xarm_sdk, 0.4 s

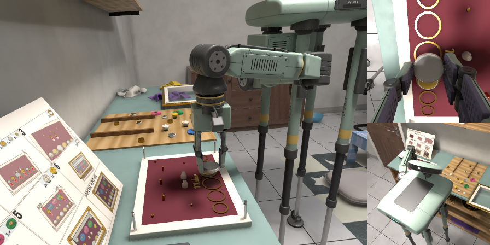R 518 493 83, 0 0 -100, 100 0 0, 41. Base. Camera 618 1007 383, -7 -93 -35, -99 9 -5
arm.set_servo_cartesian([518.0, 492.5, 82.5, 179.9, 0.3, 89.8])
arm.set_gripper_position(293)
base.move(0.0, 0.0, 0.0)

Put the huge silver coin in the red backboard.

arm.set_servo_cartesian([515.5, 496.2, 49.6, 179.9, 0.0, 89.7])
arm.set_gripper_position(252)
base.move(-0.2, 0.0, 0.0)
